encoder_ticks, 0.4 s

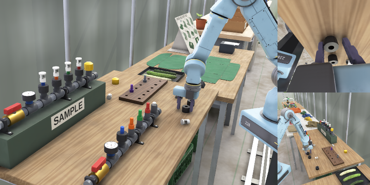R joints 22 32 -3 130 0 21 -81, 410 -162 19, 0 0 -100, 71 -70 0, 45. Torso joints 512. Base. Camera 1078 882 571, -35 -86 -37, -93 36 5
2299,2414,2009,3524,2050,2289,1129,45,512,0,0,2048

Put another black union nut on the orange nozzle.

2300,2414,2010,3524,2050,2289,1129,28,512,0,0,2048
